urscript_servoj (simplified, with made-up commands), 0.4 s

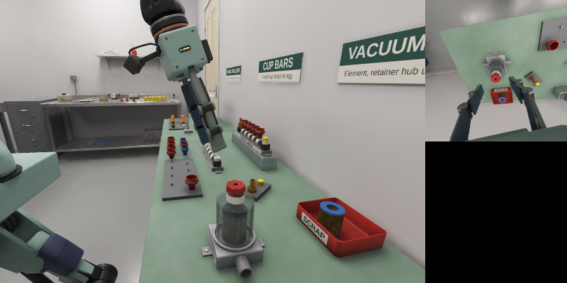R joints -31 12 -45 109 14 44 148, 531 -85 263, 33 -5 -94, -18 98 -12, 70. Torso joints 293. Camera 490 -461 366, 12 95 -29, 99 -12 0
servoj([-0.5336, 0.2078, -0.7926, 1.8992, 0.2420, 0.7673, 2.5746])
rq_move(125)
set_torso([0.293])

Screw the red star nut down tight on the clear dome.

halt
